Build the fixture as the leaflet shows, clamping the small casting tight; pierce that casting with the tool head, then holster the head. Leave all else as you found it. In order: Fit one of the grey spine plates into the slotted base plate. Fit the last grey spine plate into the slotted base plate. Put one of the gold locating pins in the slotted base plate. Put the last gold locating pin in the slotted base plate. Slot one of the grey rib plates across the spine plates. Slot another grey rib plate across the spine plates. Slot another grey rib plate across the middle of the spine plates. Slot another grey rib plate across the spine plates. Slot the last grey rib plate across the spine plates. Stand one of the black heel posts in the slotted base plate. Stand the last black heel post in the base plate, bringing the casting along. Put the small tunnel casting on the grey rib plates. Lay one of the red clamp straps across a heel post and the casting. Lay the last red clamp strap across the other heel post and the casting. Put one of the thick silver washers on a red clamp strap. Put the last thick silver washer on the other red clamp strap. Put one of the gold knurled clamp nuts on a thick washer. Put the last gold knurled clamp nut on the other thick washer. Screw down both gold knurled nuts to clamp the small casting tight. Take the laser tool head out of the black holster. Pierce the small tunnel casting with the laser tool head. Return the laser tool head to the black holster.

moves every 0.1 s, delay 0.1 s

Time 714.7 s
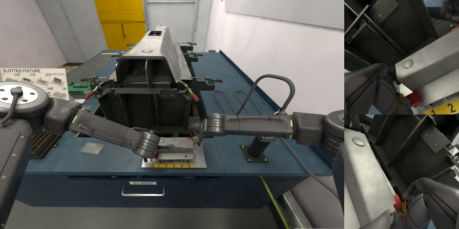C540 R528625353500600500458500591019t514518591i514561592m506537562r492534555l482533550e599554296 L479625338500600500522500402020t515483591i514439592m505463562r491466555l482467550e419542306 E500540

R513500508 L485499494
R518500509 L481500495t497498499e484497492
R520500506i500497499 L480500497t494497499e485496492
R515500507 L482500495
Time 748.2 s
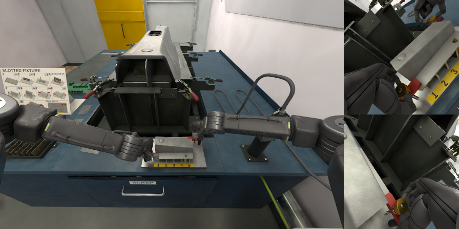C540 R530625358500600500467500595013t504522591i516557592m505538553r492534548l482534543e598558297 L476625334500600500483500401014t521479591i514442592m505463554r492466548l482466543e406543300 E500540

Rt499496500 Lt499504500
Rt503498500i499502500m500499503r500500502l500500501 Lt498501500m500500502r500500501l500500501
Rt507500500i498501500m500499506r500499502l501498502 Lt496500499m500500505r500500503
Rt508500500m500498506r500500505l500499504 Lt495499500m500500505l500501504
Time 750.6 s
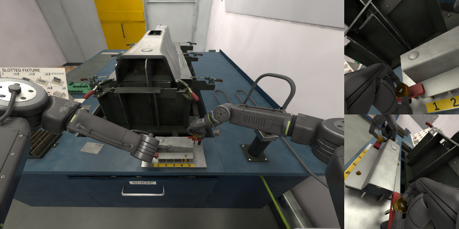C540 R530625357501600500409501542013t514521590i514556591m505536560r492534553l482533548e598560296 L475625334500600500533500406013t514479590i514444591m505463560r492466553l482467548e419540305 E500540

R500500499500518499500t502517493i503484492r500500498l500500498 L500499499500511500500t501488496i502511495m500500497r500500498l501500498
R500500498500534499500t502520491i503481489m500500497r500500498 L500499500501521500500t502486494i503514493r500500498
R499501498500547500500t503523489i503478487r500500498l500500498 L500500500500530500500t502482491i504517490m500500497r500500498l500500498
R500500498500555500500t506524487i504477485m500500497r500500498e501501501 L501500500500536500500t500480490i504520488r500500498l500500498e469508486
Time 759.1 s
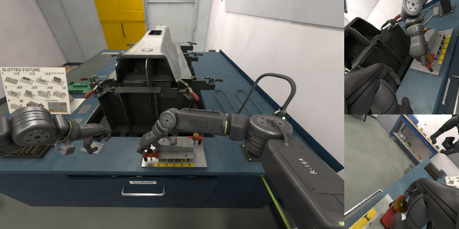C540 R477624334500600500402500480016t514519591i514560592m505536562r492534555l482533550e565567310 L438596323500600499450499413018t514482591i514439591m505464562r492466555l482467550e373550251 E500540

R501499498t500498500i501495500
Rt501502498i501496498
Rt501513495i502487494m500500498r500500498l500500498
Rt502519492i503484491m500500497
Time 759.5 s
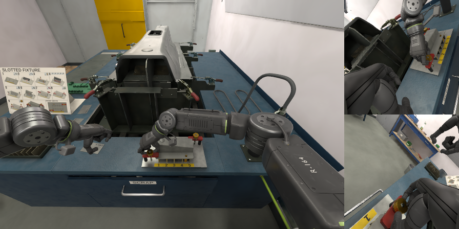C540 R477625334501600500402501481014t514519590i515556591m505536562r492534555l482533550e565566310 L438596323500600499450499413018t514482591i514439591m505464562r492466555l482467550e373550251 E500540

R502499499500503501500t502513496i502489495r500500498
R502499499501519500500m500500497r500500498l501500498
R502499499501538499500r500500498
R502500499500551500500t503514495i502486494m500500497r500500498l501500498e514486499
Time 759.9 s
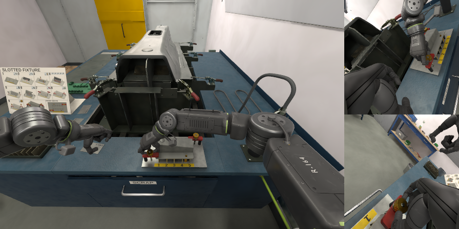C540 R477625334501600501400501492013t513521590i515557591m505536558r492534552l483533547e567563310 L438596323500600499450499413018t514482591i514439591m505464562r492466555l482467550e373550251 E500540

R502499498500557501500t504517493i503484492r500500498l500500498e511506497
R501499498500547502500t505518492i503482490m500500497r500500498
R501499499501529502500t506520490i502479488r500500498l500500498
Rt508522489i501478486m500500498r500500498
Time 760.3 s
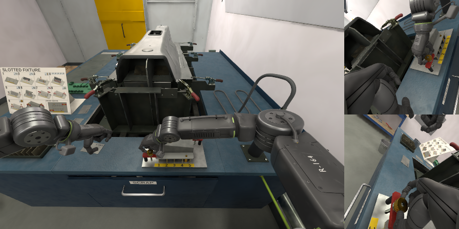C540 R477625334501600499413501548010t509523590i518556592m505536555r492534550l482533545e570565309 L438597323500600499450499413018t514482591i514439591m505464562r492466555l482467550e373550251 E500540

Rt511523487i502476484m500501498l500501499
R501499501500502500500r500501499l500501499
hold
R502499501
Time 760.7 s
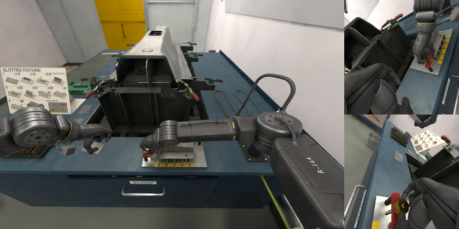C540 R477625334500600500415500553011t507523590i516556592m505537553r492534548l482534544e569565310 L438597324500600499450499413018t514482591i514439591m505464562r492466555l482467550e373550251 E500540

R501499499500500500500t513524486i503477484m500501500r499501499l500501499
hold
hold
hold
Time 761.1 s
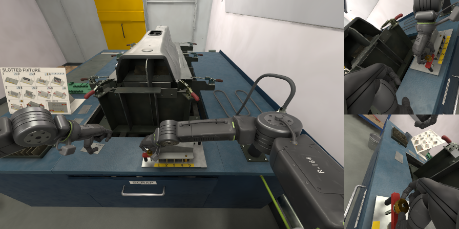C540 R477625334501600499415501552011t507523591i516556592m505538553r491535547l482535543e569565309 L438597323500600499450499413018t514482591i514439591m505464562r492466555l482467550e373550251 E500540

Rt511520490i502480487
Rt505508497i500492496
Rt500499500i500501500
hold
Rt500498500i500502500
Rt500497500i500503500
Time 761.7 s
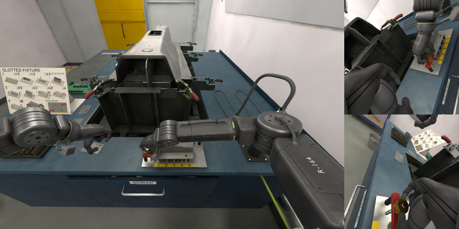C540 R477624334500600500415501553013t507522591i516557592m505538553r491535547l482535543e569565309 L438597323500600499450499413018t514482591i514439591m505464562r492466555l482467550e373550251 E500540

Rt499495500i500504500
hold
R501500499t503499500i499502500m500499504r500498502l500499501
Rt506500500i498500499m500500505r500499505l500498505
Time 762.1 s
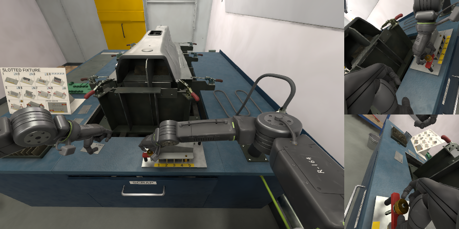C540 R477625334501600500415501553019t506517591i516561592m505538554r491535548l482535543e569565309 L438597323500600499450499413018t514482591i514439591m505464562r492466555l482467550e373550251 E500540

R501500499500499500500t506501500m500500505r500500504l500499503
R501499500501490500500t504500500m500500505r500500503l500499502
R502499501501477500500i499500500m500499504r500500502l501499502
R502499502500464501500t501500500m500499503l501499503
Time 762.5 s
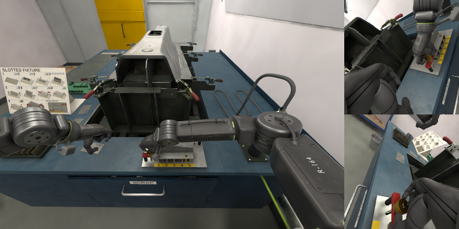C540 R477625334501600500410501544018t513518591i514561592m505537561r491534552l482533547e569565309 L438597323500600499450499413018t514482591i514439591m505464562r492466555l482467550e373550251 E500540

R501499502500456501500t501500500r500500502
R500499502500455502500m500500501r500500502
R500498500500459502500l500500501
R500499499500471502500r500500501
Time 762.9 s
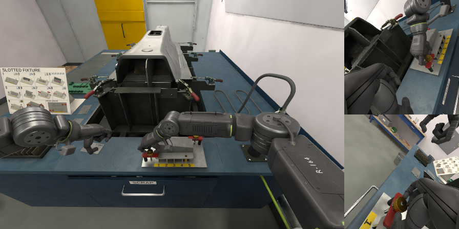C540 R477625335500600500400500495018t513518591i514561592m505537562r491534555l482532549e567568309 L438597323500600499450499413018t514482591i514439591m505464562r492466555l482467550e373550251 E500540

hold
hold
hold
hold
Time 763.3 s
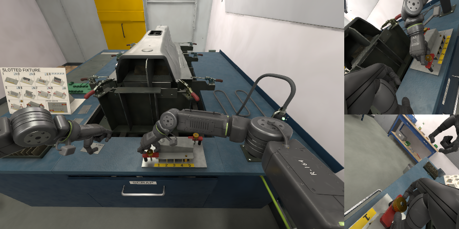C540 R477625335499600500402499482018t513518591i514561592m505537562r491534555l482532550e565570309 L438597323500600499450499413018t514482591i514439591m505464562r492466555l482467550e373550251 E500540

R500499498500499499500t500502500i500498500
R500499497500498499500t501505500i501495500
R500499497
Rt501501500i501495500
Rt501503498i501495498
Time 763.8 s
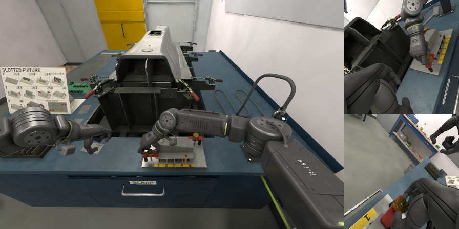C540 R477625334500600500402500480014t514520591i515556592m505537562r491534555l482532550e565569309 L438597323500600499450499413018t514482591i514439591m505464562r492466555l482467550e373550251 E500540

Rt501514494i502487493m500500498r500500498l500501499
Rt503522490i504481488m500500497l501500498
R501499498500504500500t503517493i503485492r500500498l501501498
R501499499501522499500t503516493m500500497r500500498l501501498
R501500499501541499500t503519492i503483491r500500498l501500498
R502500498500554500500t503521490i502481489m500500497r500500498l500500498e514483500
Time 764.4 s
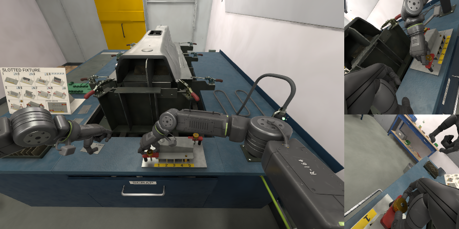C540 R477625334501600500400501493013t512521590i517556591m505537558r492534552l483534547e567566309 L438597323500600499450499413018t514482591i514439591m505464562r492466555l482467550e373550251 E500540

R502500498500557501500t506524487i501479486r500500498l500500498
R501499499500544502500m500500497r500500498l500500498
Rt511524487i503477485r500500498
R501498500501511501500t513524487m500500498r500501498l500501498
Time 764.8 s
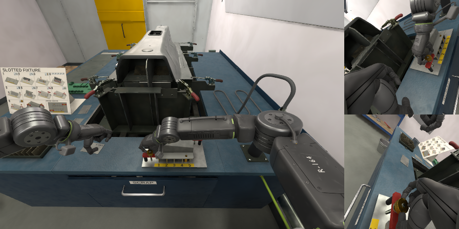C540 R477625334501600499413501549010t506523590i517556591m505537555r492534550l482533545e569565309 L438597323500600499450499413018t514482591i514439591m505464562r492466555l482467550e373550251 E500540

hold
Rt514524486m500501498r500501499
hold
Rt510516493i501485492
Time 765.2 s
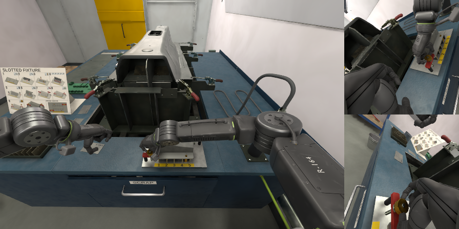C540 R477625334501600500415501553010t505524590i516556592m505538553r492535548l482534543e569565310 L438597323500600499450499413018t514482591i514439591m505464562r492466555l482467550e373550251 E500540

Rt502503499i500497499m500499501
Rt500499500i500501500
Rt500498500i500502500
Rt500497500i500502500
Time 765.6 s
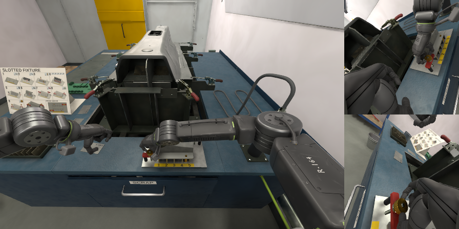C540 R477625334500600500416500554012t505522591i517557592m505537554r492535548l482534543e569565309 L438597323500600499450499413018t514482591i514439591m505464562r492466555l482467550e373550251 E500540

Rt499497500i500503500
Rt499496500i500503500
Rt503498500i499503500m500500503r500499502l500499502
Rt506499500i498501500m500500505r500499504l500499504
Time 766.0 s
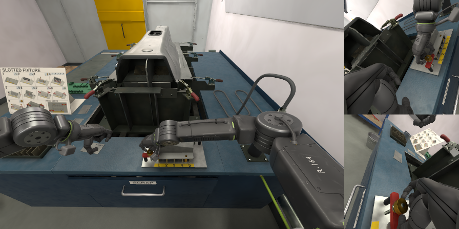C540 R477625334501600500416501554018t505518591i516560592m505537554r492535548l482534543e569565309 L438597323500600499450499413018t514482591i514439591m505464562r492466555l482467550e373550251 E500540

Rt507500500m500499506r500499503l500499504
R501500499500495500500t506500500m500500505
R501500499500483500500i499500499r500500502
R501500499500470500500m500501502l500500501
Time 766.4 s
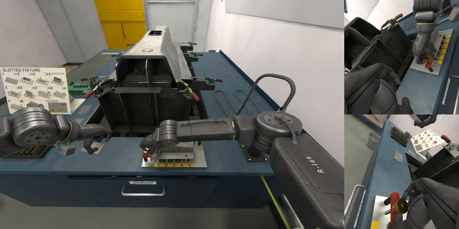C540 R477625334501600500412501548018t513518591i514561592m505536561r492534552l482533547e569565309 L438597323500600499450499413018t514482591i514439591m505464562r492466555l482467550e373550251 E500540

R501499500500460501500t501500500l500500501
R500498501500455501500m500500501r500500502l500500501
R500498500500456502500l501500501
R499498499500463502500r500500502l501500501
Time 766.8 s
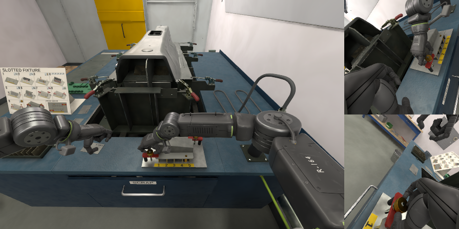C540 R477625335501600500400501502018t513518591i514561591m505537562r492534554l482533549e567566310 L438597323500600499450499413018t514482591i514439591m505464562r492466555l482467550e373550251 E500540

R500499498500477502500l500500501
R500499499500489501500l500500501
R501499499
hold
